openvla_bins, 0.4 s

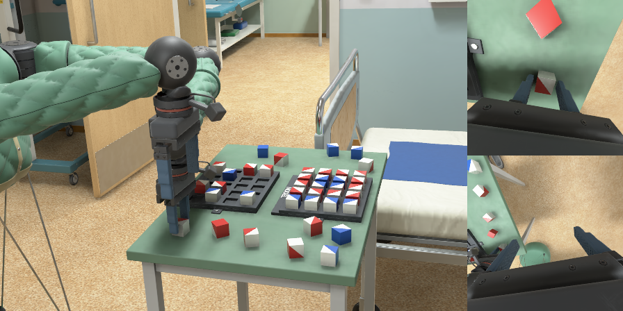R -94 41 1130, 5 94 35, -31 35 -89, 110. L -128 161 1509, 5 94 34, -39 33 -86, 46. Camera 695, -5 -94 -35

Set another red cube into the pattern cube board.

128 128 128 128 128 128 255 128 128 128 129 128 127 58
